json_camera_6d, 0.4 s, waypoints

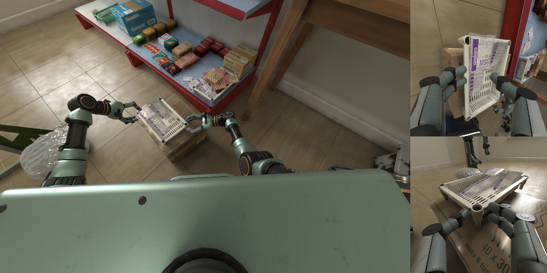R -99 -68 785, -96 9 26, 3 -90 43, 33, tips 0 -26 146, 12 25 146, -12 25 146. L -370 -122 735, 41 -1 91, 59 -76 -27, 42, tips 0 30 146, 12 -29 147, -12 -29 147. Camera 904, 0 -43 -90
{"right": {"position": [-0.099, -0.068, 0.785], "rotation": [-0.273, -0.419, -0.866, 0.026, -0.903, 0.428], "gripper": 0.033, "thumb": [0.000, -0.026, 0.146], "index": [0.012, 0.025, 0.146], "middle": [-0.012, 0.025, 0.146]}, "left": {"position": [-0.370, -0.122, 0.735], "rotation": [-0.696, -0.649, 0.308, 0.590, -0.761, -0.270], "gripper": 0.042, "thumb": [0.000, 0.030, 0.146], "index": [0.012, -0.029, 0.147], "middle": [-0.012, -0.029, 0.147]}}

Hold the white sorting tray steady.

{"right": {"position": [-0.100, -0.067, 0.788], "rotation": [-0.274, -0.402, -0.874, 0.017, -0.910, 0.414], "gripper": 0.045, "thumb": [0.000, -0.033, 0.146], "index": [0.012, 0.033, 0.147], "middle": [-0.012, 0.032, 0.146]}, "left": {"position": [-0.370, -0.122, 0.735], "rotation": [-0.696, -0.648, 0.309, 0.590, -0.761, -0.269], "gripper": 0.042, "thumb": [0.000, 0.030, 0.146], "index": [0.012, -0.029, 0.147], "middle": [-0.012, -0.029, 0.147]}}
